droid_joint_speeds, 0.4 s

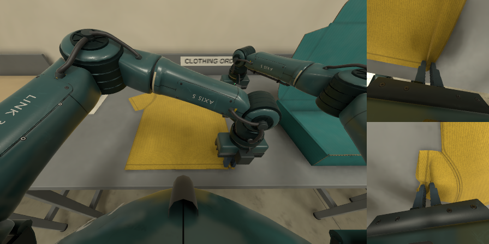R joints 92 26 -96 56 -91 78 -151, 645 -223 16, 18 -1 -98, -2 100 -1, 11. L joints 104 -12 -101 94 -77 76 -77, 297 -142 15, 1 0 -100, 0 -100 0, 12. Torso joints 290. Base. Head 0 45. Camera 110 0 380, 71 0 -71, 0 -100 0

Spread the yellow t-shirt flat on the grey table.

[0.00, -0.01, 0.00, 0.01, -0.01, -0.01, 0.03, 0.94, 0.00, 0.04, 0.00, 0.05, -0.01, -0.01, 0.02, 0.94, 0.000, 0.000, 0.000, 0.000, 0.00, 0.00]
